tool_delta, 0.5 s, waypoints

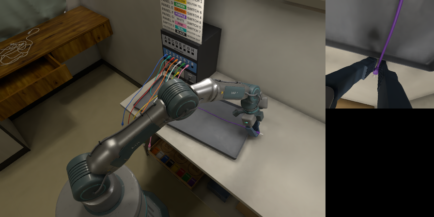R 376 900 560, 30 93 -23, 60 0 80, 10. Base. Camera 1681, -7 77 64, 100 9 0

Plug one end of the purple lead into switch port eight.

R490481299488500487490
